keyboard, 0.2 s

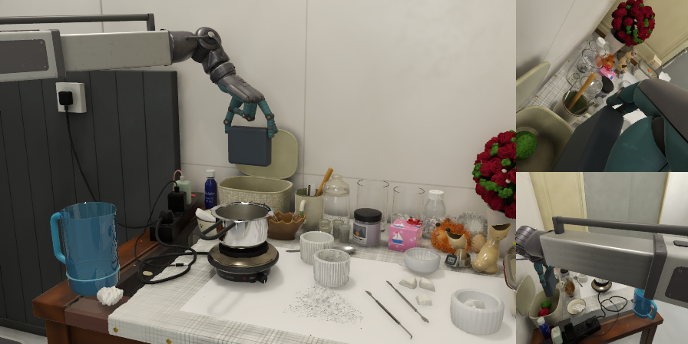R -22 202 1221, 0 100 0, 92 0 -39, 93, tips 16 -10 122, 22 113 115, 3 111 122, -8 26 68, -19 29 65. Camera 439, 0 24 97, 100 0 0

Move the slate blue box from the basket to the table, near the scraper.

> d5 r1 s16 x2
